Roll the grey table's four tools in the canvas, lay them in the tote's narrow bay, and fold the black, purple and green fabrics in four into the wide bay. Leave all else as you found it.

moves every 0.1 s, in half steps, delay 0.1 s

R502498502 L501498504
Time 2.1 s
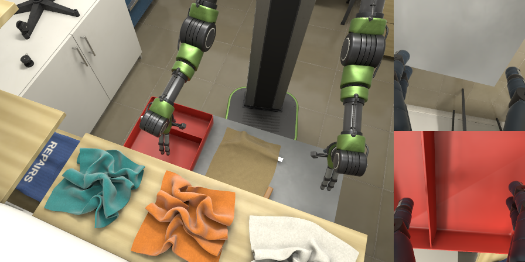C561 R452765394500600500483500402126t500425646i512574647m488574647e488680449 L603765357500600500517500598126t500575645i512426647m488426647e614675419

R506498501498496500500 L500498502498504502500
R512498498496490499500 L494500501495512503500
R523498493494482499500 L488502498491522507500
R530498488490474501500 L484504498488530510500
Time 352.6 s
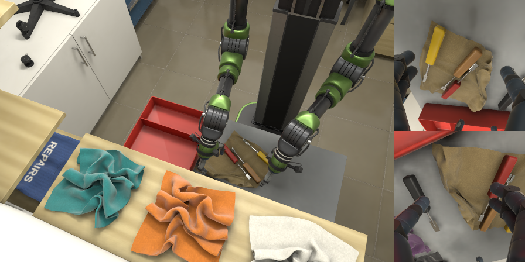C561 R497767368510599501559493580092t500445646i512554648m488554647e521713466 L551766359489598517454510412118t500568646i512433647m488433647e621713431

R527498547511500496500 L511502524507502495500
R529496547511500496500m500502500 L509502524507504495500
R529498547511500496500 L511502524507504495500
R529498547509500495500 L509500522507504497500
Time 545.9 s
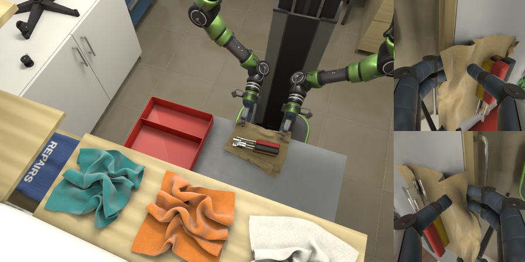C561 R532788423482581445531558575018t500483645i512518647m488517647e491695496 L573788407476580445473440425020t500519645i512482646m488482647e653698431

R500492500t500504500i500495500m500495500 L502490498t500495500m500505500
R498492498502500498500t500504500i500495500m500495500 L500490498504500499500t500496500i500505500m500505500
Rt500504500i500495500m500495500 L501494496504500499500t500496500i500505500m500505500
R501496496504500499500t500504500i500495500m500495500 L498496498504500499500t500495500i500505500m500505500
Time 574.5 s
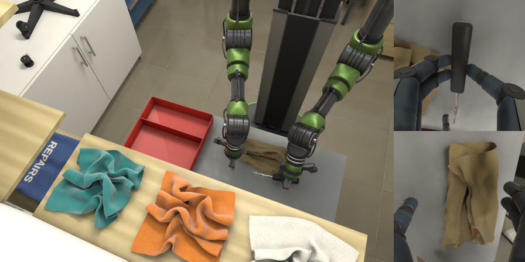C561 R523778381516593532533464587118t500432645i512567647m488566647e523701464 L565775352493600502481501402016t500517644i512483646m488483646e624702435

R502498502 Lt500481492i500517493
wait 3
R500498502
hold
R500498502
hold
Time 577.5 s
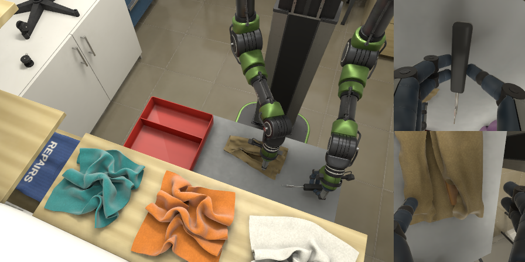C561 R555778380513593533534464587118t500432646i512567647m488566647e530700458 L594774342487599504497504400016t500517644i512483646m488483646e627703439

R504522501 L523498497500492500500
R500512498 L514498500
R497506495 L506498501
R499502496
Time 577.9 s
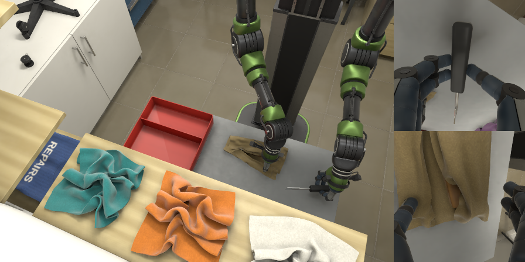C561 R556783380513593534534464587117t500432646i512567647m488566647e531699456 L599774341487599504501505400016t500517644i512483646m488483646e627703439

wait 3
Rt500498500
Rt500498499
L499496504
hold
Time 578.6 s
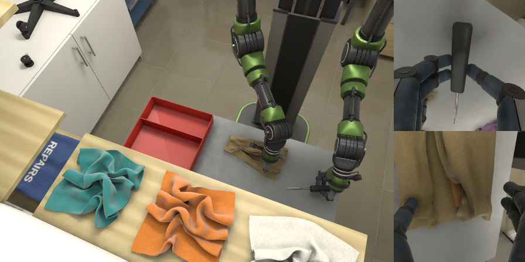C561 R556783379513594533534465587117t500432646i512567647m488566647e531699456 L599773341487599504501504400016t500517644i512483646m488483646e627703439

hold
L498498502
hold
hold
R497500495
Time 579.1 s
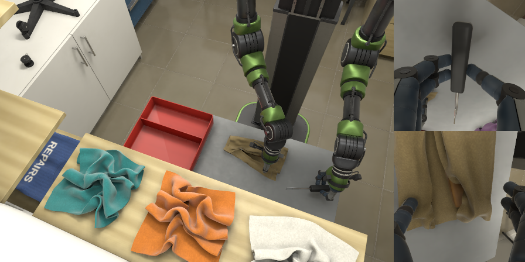C561 R556783379513594533534465587117t500432645i512567647m488566647e531699456 L599773341487599504501504400016t500517644i512483646m488483646e627703439

R494500489
R492500483t500499500
R493500481
R495500481
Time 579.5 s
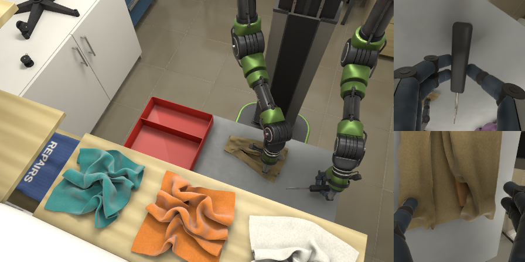C561 R555783377513593533534465587118t500432645i512567647m488566647e531699454 L598773341487599504501504400016t500517644i512483646m488483646e627703439

R495500481
R493500481
R493500481t500498500
R493500481
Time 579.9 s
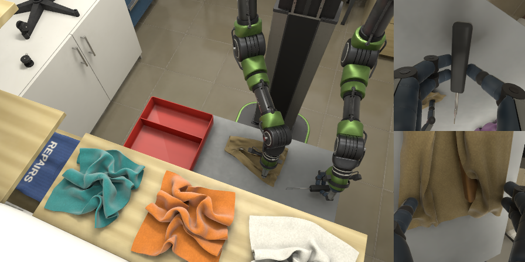C561 R554783373513593533534464587117t500432645i512567647m488566647e532698450 L598773341487599504501504400016t500517644i512483646m488483646e627703439

R495500481
R494500485
R496500489t500499500
R497494495
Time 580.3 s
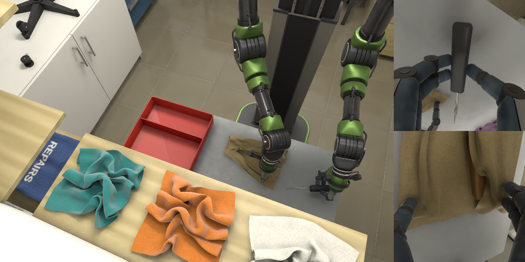C561 R553783370513593533534465587118t500431646i512567647m488566647e532696447 L598773341487599504501504400016t500517644i512483646m488483646e627703439

R496486499
R493476505
R491472509t500501500
R484474514
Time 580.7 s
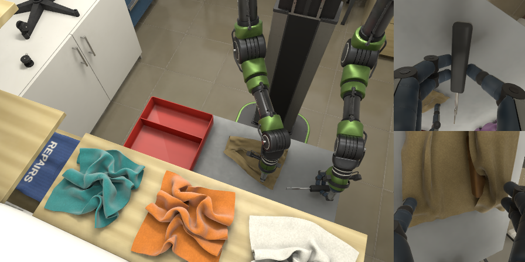C561 R552780369513593533534464587119t500430646i512567647m488566647e532696447 L598773341487599504501505400016t500517644i512483646m488483646e627703439

R479482519
R474490522
R474494524
R472496526
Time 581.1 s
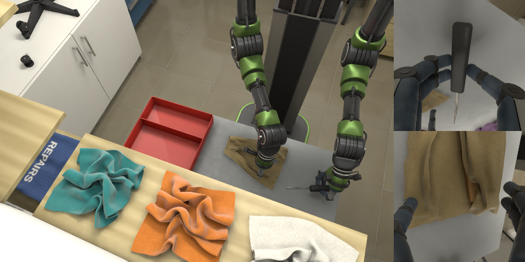C561 R548777372513593533534464587118t500432646i512567647m488566647e530698451 L598773341487599504501504400016t500517644i512483646m488483646e627703439

R472496526
R474496526
R474496526
R478498523
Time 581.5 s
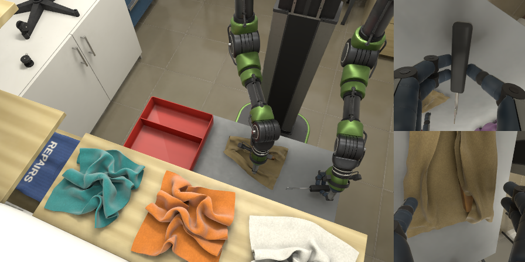C561 R544777377513593533534464587118t500432646i512567647m488566647e528700456 L598773341487599504501504400016t500517644i512483646m488483646e627703439

R484498516
R490498511
hold
hold
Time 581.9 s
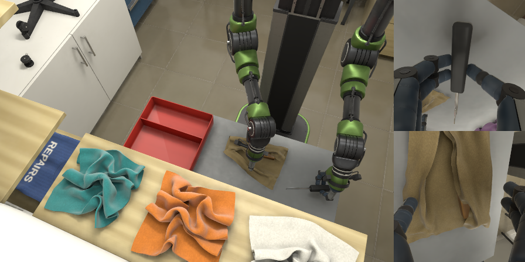C561 R541777379513593533534464587118t500432646i512567647m488566647e527700460 L598773341487599504501504400016t500517644i512483646m488483646e627703439

hold
R493500507
R486500512
R477502519
R472502522
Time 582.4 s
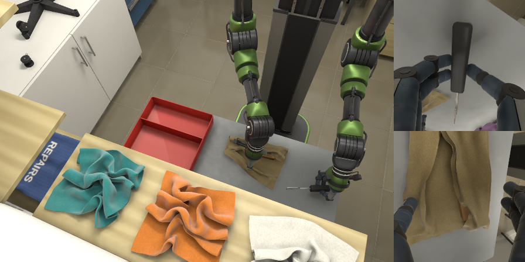C561 R540777380513593533534464587118t500432646i512567647m488566647e527701461 L598773341487599504501504400016t500517644i512483646m488483646e627703439

R468504526
R468502528500500498500
R466502527
R468502528 Lt500482492i500518492
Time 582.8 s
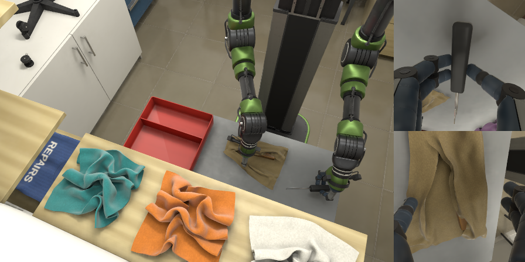C561 R534777385514593533533464587118t500432646i512567647m488566647e525701465 L598773341487599504501504400016t500517644i512483646m488483646e627703439

R466504527
R468504526498500500500
R472502522
R481500517
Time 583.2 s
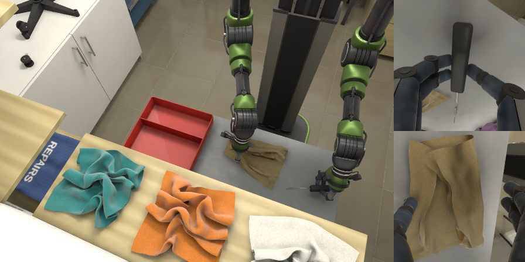C561 R528778389514593533533464587118t500432646i512567647m488566647e524702470 L598773341487599504501504400016t500517644i512484646m488484646e627703439

hold
R495500505
hold
hold
hold
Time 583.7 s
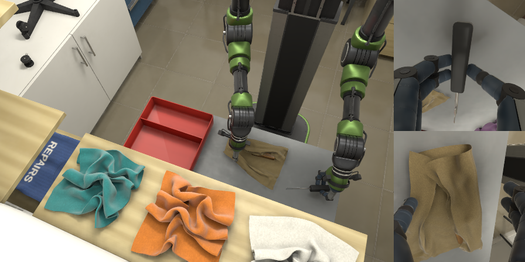C561 R526778391514593533533464587118t500432646i512567647m488566647e524702472 L598773341487599504501504400016t500517644i512484646m488484646e627703439

R504500499
R509500495
R515502492
R518502490502500502500
R520506489
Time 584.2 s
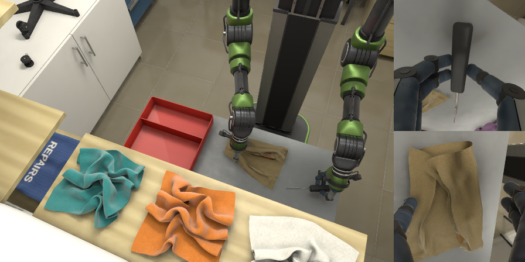C561 R528778390514593533533464587118t500432646i512567647m488566647e524702471 L598773341487599504501504400016t500517644i512484646m488484646e627703439

R518508488
R513516494
R507518497
R504518501
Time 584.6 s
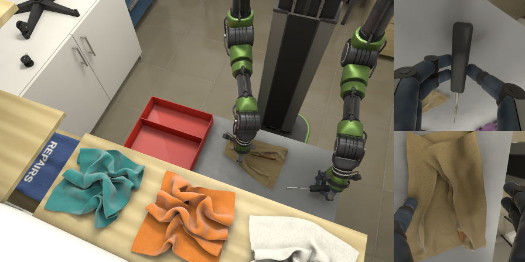C561 R531780388513593534534464587118t500432646i512567647m488566647e525702468 L598773341487599504501504400016t500517644i512484646m488484646e627703439

R502512500
R498508498
R495502493
R494502489
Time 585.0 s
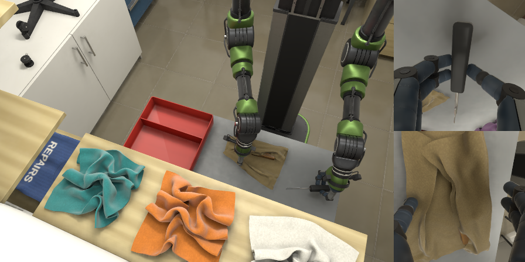C561 R531783387513593533534464587117t500432646i512567647m488566647e525702467 L598773341487599504501504400016t500517644i512484646m488484646e627702439

R490502486
R488502484
R488502484t500499499
R488502484
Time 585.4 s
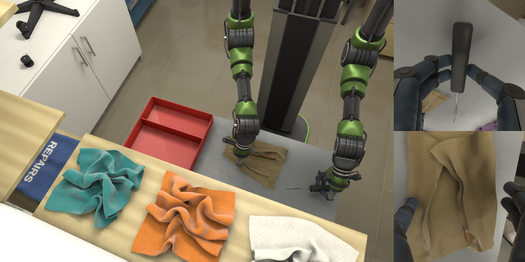C561 R530783384513593533534464587117t500433646i512567647m488566647e525701465 L598773341487599504501504400016t500517644i512484646m488484646e627702439

R488502484t500498499
R488500484
R488500484
R488500484
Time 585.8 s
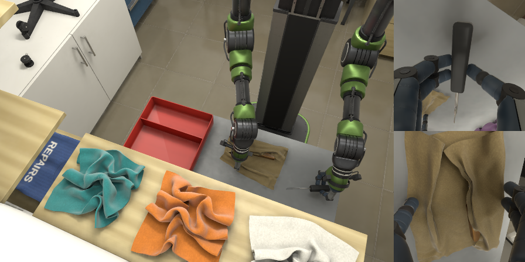C561 R528783381513593533534465587117t500433645i512567647m488566647e525701461 L598773341487599504501504400016t500517644i512484646m488484646e627703439

R490500484t500498500
R492500487
R493500491
R494494497
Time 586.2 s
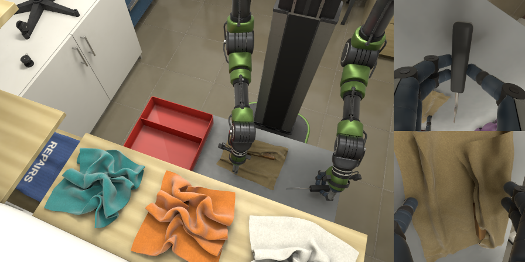C561 R526783378513593533534464587118t500432645i512567647m488566647e524700458 L598773341487599504501504400016t500517644i512484646m488484646e627703439

R496486501
R495476505
R492472511t500501500
R485478520
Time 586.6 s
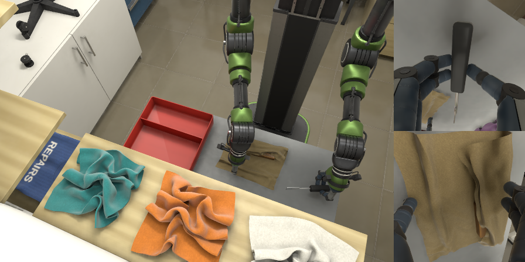C561 R525781378513593533534464587119t500431645i512567647m488566647e524700458 L598773341487599504501504400016t500517644i512484646m488484646e627703439

R480486527
R477492531500500498500
R477496531
R480498525498500498500
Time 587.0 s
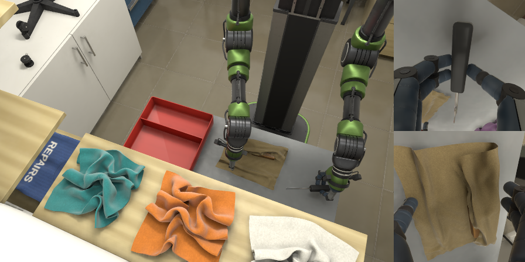C561 R522778381514593533534464587118t500432645i512567647m488566647e524701463 L598773341487599504501504400016t500517644i512484646m488484646e627703439

R485498520
hold
R497498506
hold
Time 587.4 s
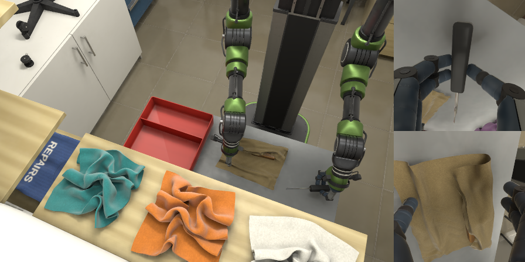C561 R519778385515593533533464587118t500432645i512567647m488566647e523702467 L598773341487599504501504400016t500517644i512484646m488484646e627703439

hold
R498498502t500508500i500492500m500492500 L491500507500502500500
R494496501496500499500t500512500i500488500m500488500 L478500513500504500500
R490494499494502501500t500512500i500488500m500488500 L463500521500506498500
R488494498492504501500t500511500i500489500m500488500 L450500525500508498500
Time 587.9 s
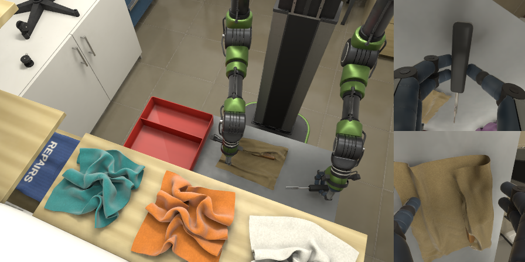C561 R519777385515593532533465587105t500438646i512561647m488560647e523702467 L597773342487599505500505400016t500517644i512484646m488484646e627703439

R486494496490504501500t500512500i500488500m500488500 L445500528499508496500
R486494496490504501500t500512500i500488500m500488500 L443502528499508496500
R486492496490504501500t500511500i500488500m500488500 L443502528501510496500
R486492496490504502500t500512500i500488500m500488500 L443502528500510498500
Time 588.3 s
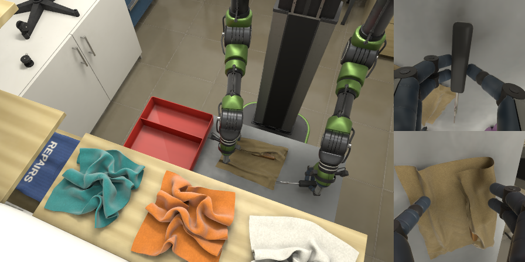C561 R516777384515595527535470588077t500452646i512547647m488546647e523702469 L588774347490599504496504400016t500517644i512484646m488484646e628703440

R486494496490504502500t500512500i500488500m500488500 L443500528500510498500
R486494496490504501500t500512500i500488500m500488500 L443500528500508498500
R487494494490504501500t500503500i500498500m500498500 L443500528500508498500
R488494496492504501500t500511498i500492499m500492499 L443502528498508498500
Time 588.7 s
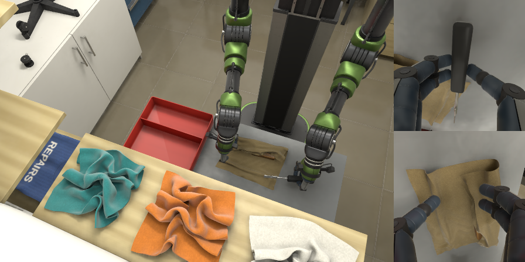C561 R514776383515597520538475589050t500466646i512533647m488533647e523702472 L578774351492600505490504401016t500517644i512484646m488484646e627703440

R486494496492504503500t500502500i500498500m500498500 L445504528498510498500
R486494496490504502500t500511497i500491498m500491498 L445504530501510496500
R486494496490504502500t500500501i500498500m500499500 L445504532501510496500
R488496496490504502500t500506499i500496499m500496499 L445506532501508496500
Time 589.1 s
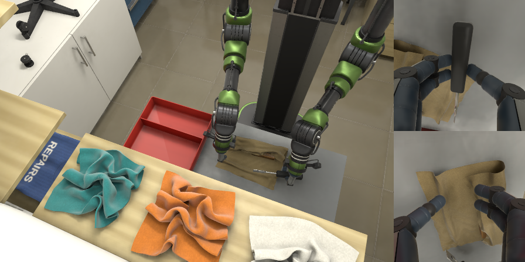C561 R511775382514598515540481589038t500473645i512528646m488527646e523702474 L568775356494600505484504401016t500517644i512484646m488484646e626703438

R489496494490504502500t500496501i500501501m500502501 L447508533498508498500
R489498494490506502500i500501501 L449508533498508498500
R488498496490506502500t500496501 L449508533501510496500
R488498496492506503500 L449508533501510496500
